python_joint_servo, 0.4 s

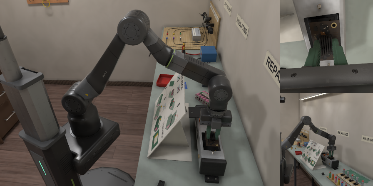R joints 71 48 67 0 65 -90, 195 -581 127, 0 0 -100, 34 -94 0, 21. Torso joints 443. Base. Camera -488 -692 787, 70 45 -56, 51 -86 -6
arm.servo_j([1.232, 0.835, 1.174, -0.002, 1.127, -1.576])
arm.gripper.move(0.021)
torso.move(0.443)
base.move(0.000, 0.000, 0.000)

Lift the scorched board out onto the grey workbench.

arm.servo_j([1.204, 0.895, 0.977, -0.001, 1.266, -0.944])
arm.gripper.move(0.000)
